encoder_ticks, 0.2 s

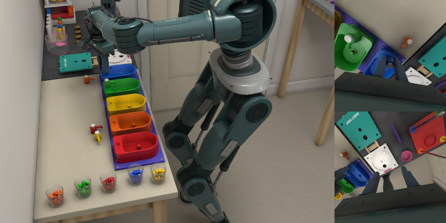R joints 101 80 -103 123 -90 87 -119, 355 -341 169, 0 0 -100, -30 -95 0, 60. L joints 81 -12 -100 67 85 -79 104, 418 -140 66, 0 0 -100, 41 -91 0, 24. Torso joints 409. Base. Camera 456 1056 801, -18 -76 -63, -97 23 0
3195,2959,876,3452,1025,3039,689,60,2968,1914,912,2807,3012,1150,3233,24,409,0,0,2048

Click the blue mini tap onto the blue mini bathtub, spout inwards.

3193,2959,875,3452,1024,3037,689,60,2972,1912,900,2805,3020,1159,3233,30,409,0,0,2048
